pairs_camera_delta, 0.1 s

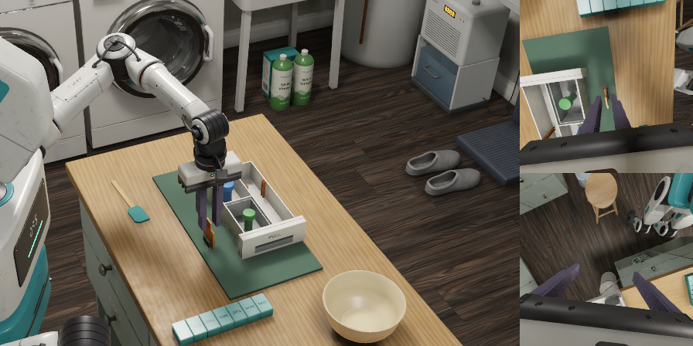R -225 414 1214, -5 78 62, 6 -62 78, 128. L -112 108 1924, -5 78 62, -89 25 -38, 22. Base. Camera 1362, 5 -78 -62

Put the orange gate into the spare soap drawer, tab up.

L: position x=+0 y=+0 z=+0 rotation rx=-0.1 ry=+0.0 rz=+0.0 grip=-22
